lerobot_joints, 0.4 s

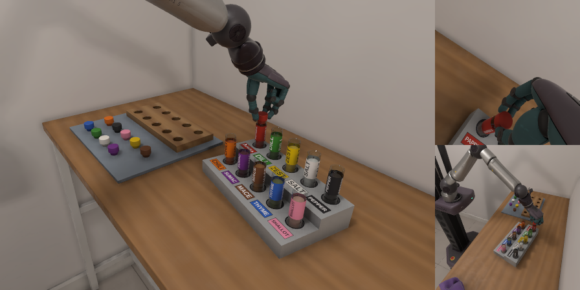R joints -22 47 -33 79 39 25 -18, 712 23 142, 0 0 -100, 99 -11 0, 19, tips 15 28 124, 25 62 125, 7 63 125, -10 43 55, -22 42 51. Torso joints 685. Base. Camera 184 -438 435, 57 67 -48, 77 -64 2
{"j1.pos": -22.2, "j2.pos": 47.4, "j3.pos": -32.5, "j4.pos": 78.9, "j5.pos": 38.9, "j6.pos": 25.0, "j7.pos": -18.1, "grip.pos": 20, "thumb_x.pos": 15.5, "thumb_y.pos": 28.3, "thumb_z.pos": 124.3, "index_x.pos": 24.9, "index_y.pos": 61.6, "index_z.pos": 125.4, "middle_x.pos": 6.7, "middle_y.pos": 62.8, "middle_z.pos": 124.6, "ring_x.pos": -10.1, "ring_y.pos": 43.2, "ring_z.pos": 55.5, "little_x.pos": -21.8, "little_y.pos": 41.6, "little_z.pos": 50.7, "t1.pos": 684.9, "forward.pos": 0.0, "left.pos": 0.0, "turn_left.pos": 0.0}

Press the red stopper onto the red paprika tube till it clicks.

{"j1.pos": -21.8, "j2.pos": 48.1, "j3.pos": -31.8, "j4.pos": 78.9, "j5.pos": 39.2, "j6.pos": 24.3, "j7.pos": -18.4, "grip.pos": 4, "thumb_x.pos": 21.4, "thumb_y.pos": 66.3, "thumb_z.pos": 107.3, "index_x.pos": 20.7, "index_y.pos": 40.6, "index_z.pos": 117.4, "middle_x.pos": 5.7, "middle_y.pos": 45.7, "middle_z.pos": 116.5, "ring_x.pos": -10.2, "ring_y.pos": 43.5, "ring_z.pos": 55.3, "little_x.pos": -21.4, "little_y.pos": 41.5, "little_z.pos": 50.7, "t1.pos": 684.7, "forward.pos": 0.0, "left.pos": 0.0, "turn_left.pos": 0.0}
